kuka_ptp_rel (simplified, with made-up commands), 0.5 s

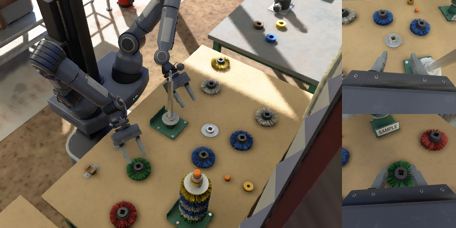R joints -2 19 5 138 -126 47 -44, 456 -253 798, 73 -30 -62, -38 -93 0, 55. L joints 18 27 45 134 50 -41 113, 469 87 825, 78 -20 -60, -25 -97 0, 55. Torso joints 345. Base. Camera 971 -731 1894, -37 52 -77, 81 59 0

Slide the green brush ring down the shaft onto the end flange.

R: PTP_REL {A1 -0.19, A2 0.22, A3 0.11, A4 0.74, A5 0.39, A6 1.30, A7 1.13}
L: PTP_REL {A1 4.95, A2 1.04, A3 -7.53, A4 -13.76, A5 -1.89, A6 21.91, A7 -13.51}
